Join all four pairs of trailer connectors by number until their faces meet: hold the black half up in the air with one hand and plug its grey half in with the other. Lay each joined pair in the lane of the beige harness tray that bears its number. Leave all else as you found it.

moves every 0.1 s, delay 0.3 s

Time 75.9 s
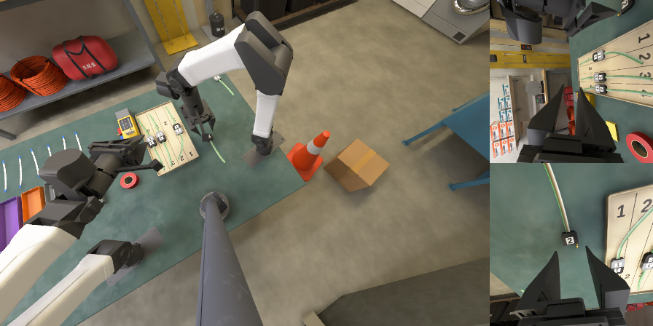C569 R463648336496600502411498454049 L424614310502537593496593464027

R500510500
R501516501499500500500
R501520501
R501521500
R502519499
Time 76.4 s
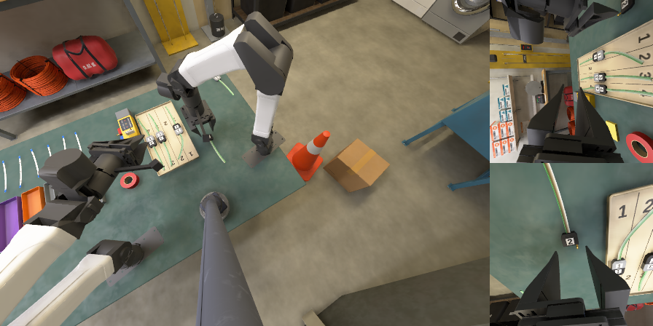C569 R463649336496600503411497454049 L424614310502537593496593464027

R502514500499500500500
R501509500
R501506500499500499460
R501506500499500499460
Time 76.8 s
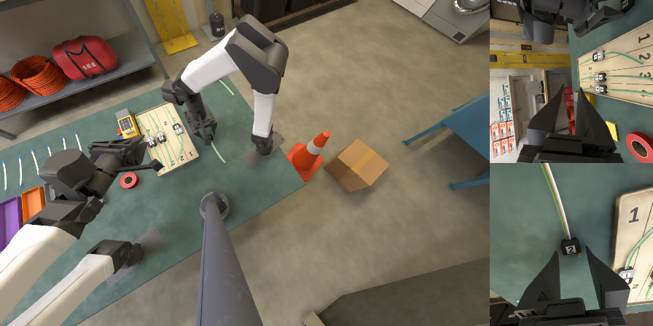C569 R463656337496600502411497455049 L424614310502537593496593464027

R500506500499500500460
R499506499499500501490
R499506499500500500490
R499506499500500500490
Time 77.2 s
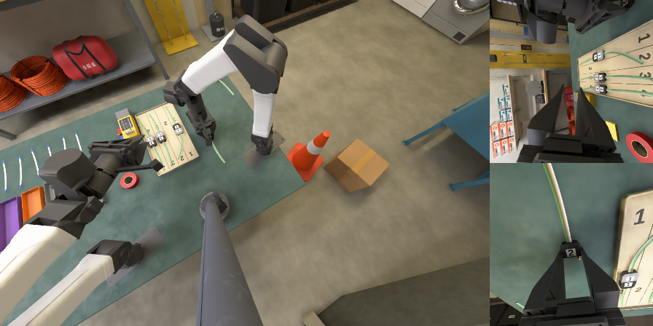C569 R464657337497600501411498455032 L424614310502537593496593464027

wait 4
R499499500
R499490500
R498475500499501500500
R496461502499503501500 L501501500
R494459506496511501500 L508503504500500502500
R494466510493520499500 L517506511499499504500
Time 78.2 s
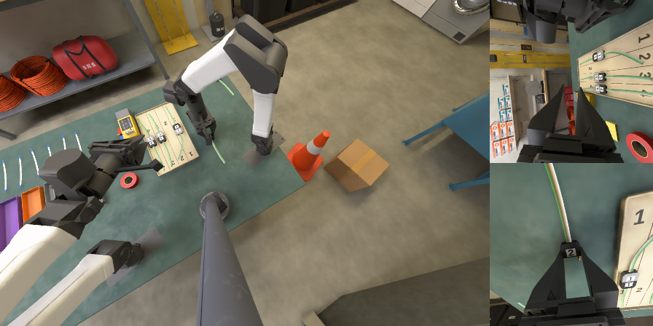C569 R465656337498600501411498455032 L424614310502537593496593464027

R493477515489530497500 L534511521499498506500
R492486517487537496500 L547513530499496509500
R491492518485541495500 L557514536499496511500
R490494518485541495500 L559514539499496511500
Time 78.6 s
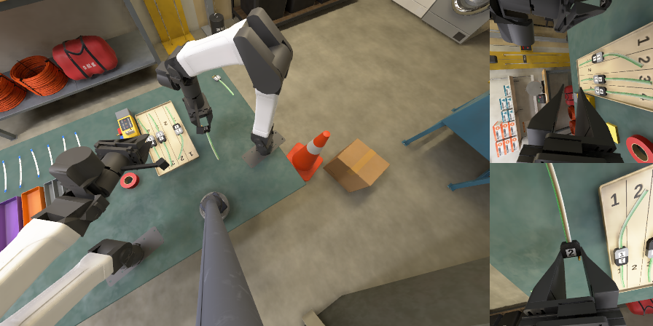C569 R463642339498600495404497471032 L429615313500538593493592463027

R489494519485542495500 L553516541499496510500
R489494519485542495500 L542518541499497509500
R490494519485542495500 L523518542499499507500
R490494519485541495500 L504516541
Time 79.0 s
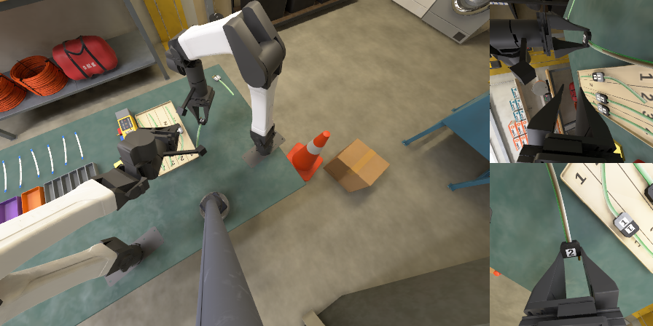C569 R460639346498597477403503522032 L448620327490538592483590461027

R490494519485540496500 L494512533500500502500
R490494519486538496500 L492507524
R493495515489530497500 L495504514
R496497509492521497500 L498501507
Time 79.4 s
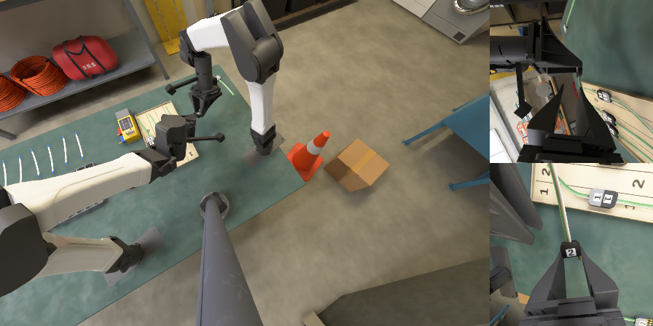C569 R456637353488592463428517568031 L455626342485538591477589460027

R498499504495511498500
R499499502498505500500
hold
hold
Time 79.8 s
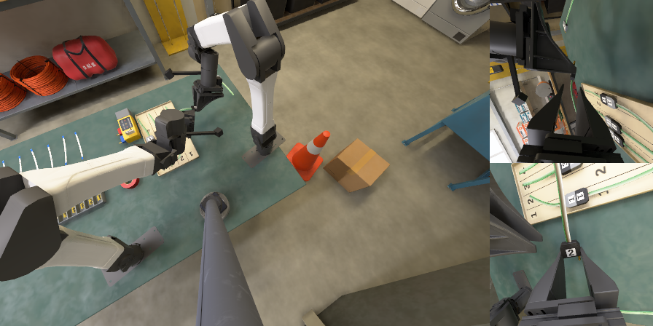C569 R453636358477588458457530585031 L453628346485538591477589460027

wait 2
L499502506
L498504511500499500500
L497507517
L497508521501499500500
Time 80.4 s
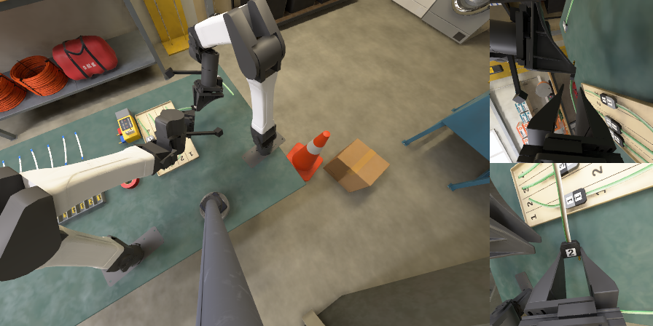C569 R453636358477588458459530586031 L453628346485538591477589460027

L497508523
L497508521
L498506517
L498504512
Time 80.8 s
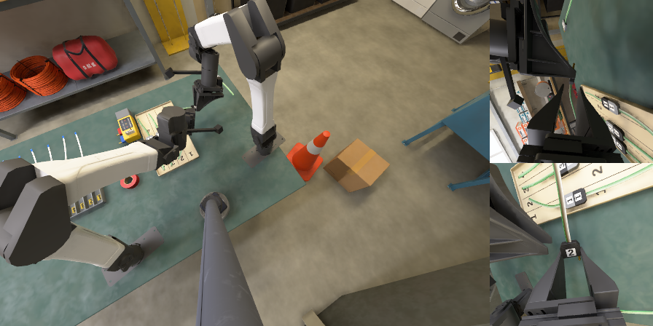C569 R453636358477588458459531586031 L452630351484538591477589459027

L499502507
hold
hold
L500501502500500500473
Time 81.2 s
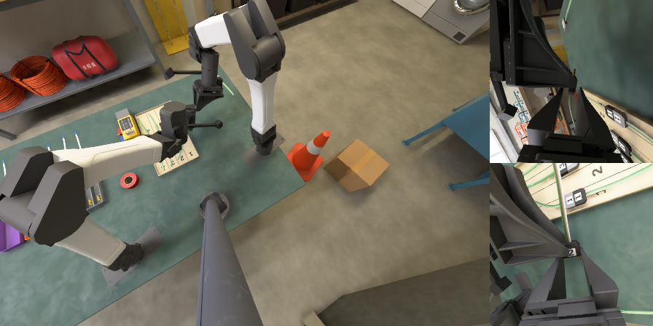C569 R453636358477588458459531586031 L451632357483537591478589460027

hold
hold
L500499502
hold
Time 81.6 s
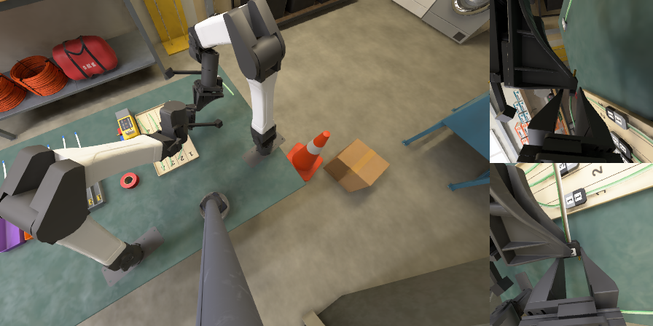C569 R453636358477588458459531586031 L452633358483537591478589460016

hold
R500499500499501501518
R501498502
R507497505500500501500
R514496510501498501500
R520495520504492501500
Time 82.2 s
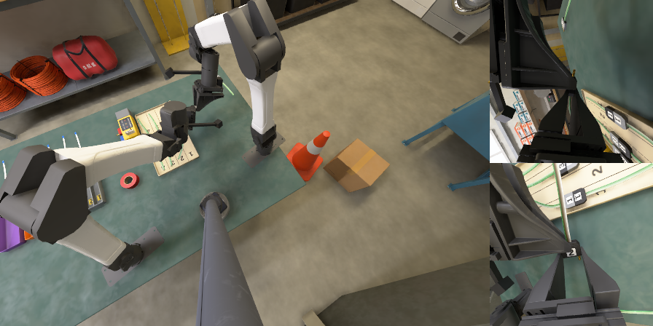C569 R453636358477587457459531586045 L451633358483537591478589459009

R521495529507485502500 L500499500501500499500
R518499537511475503500 L498499491502499495500
R514504542514467504500 L493500480503497490500
R509507544516462504500 L489499466505494483500
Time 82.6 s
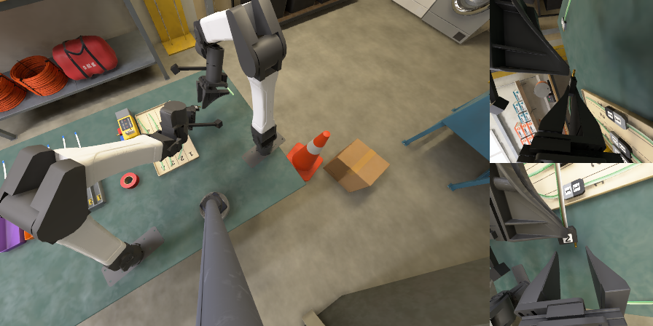C569 R459635363478588459454528584049 L451633358483537591478589460009

R507509544517460505500 L488495458507493478500
R506508545518460505500 L490493460507493479500
R506508546518460505500 L493494470506495484500
R505507547518460504500 L497495484
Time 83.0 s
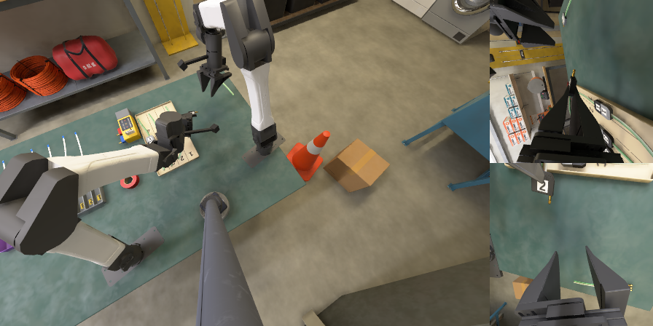C569 R463636379488594469421510561049 L449634349484537592493592462009

R505508547518459504500
R505508547518460505500 L499497498
R504509546518460505500
R504509546518460505500 L501496499
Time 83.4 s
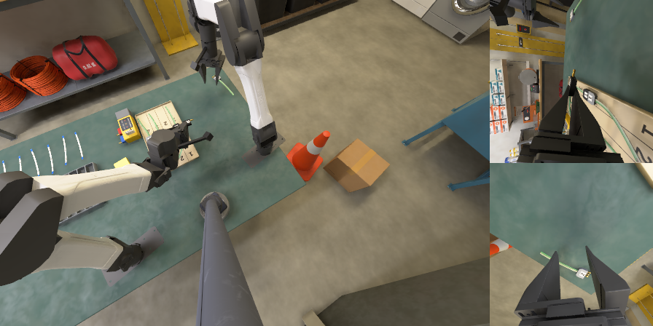C569 R465638395493599487401495513049 L447633339485534593511594467009

R504510544518461505500
R503513538515467504500
R502517529512475503500
R501518517507485501500
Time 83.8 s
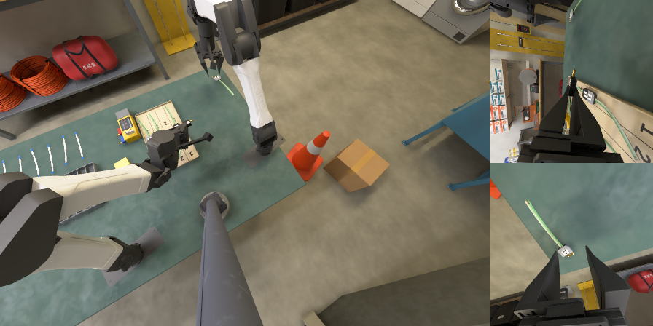C569 R466641412488599506409491460049 L447633339485534593511594467009

R501517507503492500500
hold
R501505501
hold
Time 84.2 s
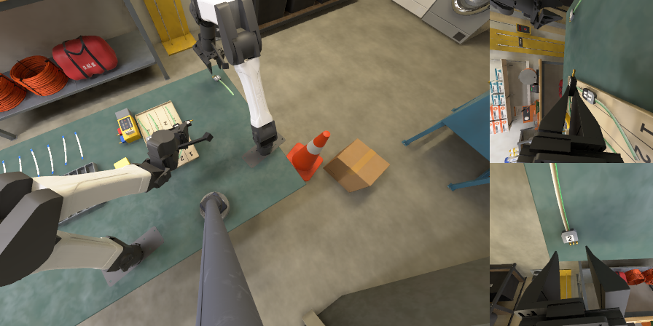C569 R467646422482597516425496434049 L447633339485535593511594467009

hold
R500507500
R500511500499500501500
R501517501
R500521500
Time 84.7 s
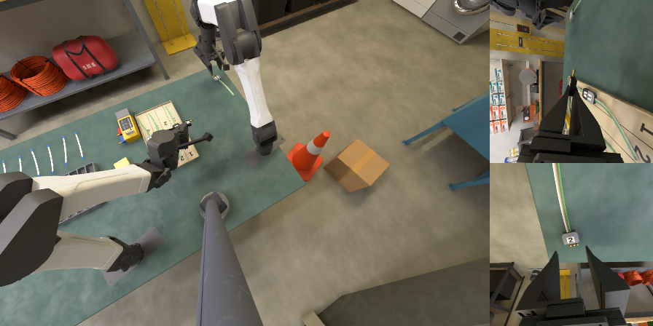C569 R467648422481597516426497433049 L447633339485535593511594467009

R500523500
R500521499
R500515500
R502510501
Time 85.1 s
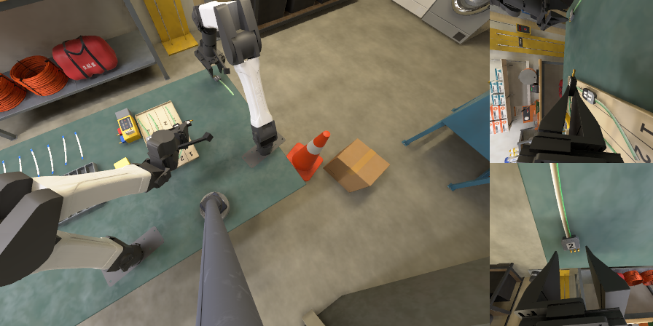C569 R467653422481597516425496433049 L447633339485535593511594467009

R500506500
R500506500500500500460
R500506500499500500460
R502506499499500500466
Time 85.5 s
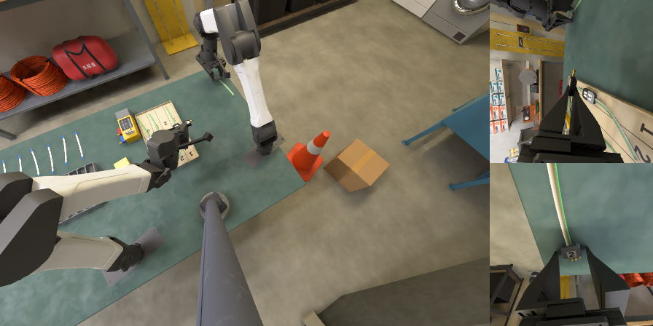C569 R467657422481597516425496433049 L447633339485535593511594467009

R501506499
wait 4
R500499499
R500490499
R501476498499499500500
R500464495499497501500
